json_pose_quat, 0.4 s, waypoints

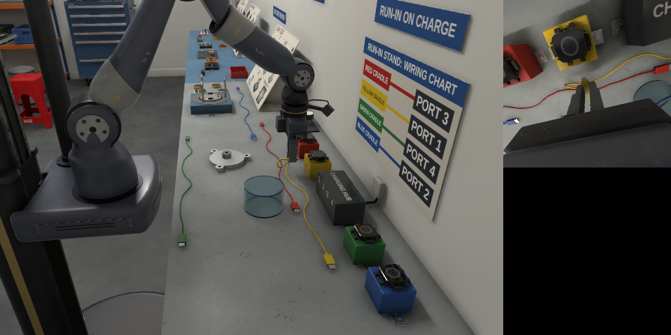R 531 68 909, 0 0 -100, 0 -100 0, 12. Base. Camera 305 -850 1379, 11 87 -47, 99 -13 0
{"arm": {"position": [0.531, 0.068, 0.909], "rotation": [0.002, -1.000, 0.001, 0.001], "gripper": 0.012}, "base": [0.000, 0.000, 0.000]}

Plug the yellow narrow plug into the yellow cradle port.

{"arm": {"position": [0.550, 0.070, 0.888], "gripper": 0.000}}
